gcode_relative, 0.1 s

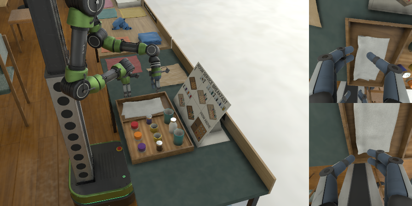R 230 -18 109, 0 -1 -100, 5 -100 1, 29, tips 0 -22 144, 12 24 146, -12 24 146. L 416 -17 110, 0 1 -100, 6 -100 -1, 30, tips 0 23 144, 12 -24 146, -12 -23 146. Base. Camera 105 -1379 1135, 17 76 -63, 98 -22 -1

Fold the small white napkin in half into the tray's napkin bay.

T1 G91 G1 X0.8 Y-7.2 Z-5.7 A0.0 B0.0 C0.0 S24.8
T1 M100 (thumb) 0.0 1.3 0.3
T1 M100 (index) 0.0 -1.4 0.2
T1 M100 (middle) 0.0 -1.4 0.3
T2 G91 G1 X-0.2 Y-6.7 Z-5.3 A0.0 B0.0 C0.0 S26.0
T2 M100 (thumb) 0.0 -1.1 0.5
T2 M100 (index) 0.0 1.4 0.3
T2 M100 (middle) 0.0 1.0 0.5
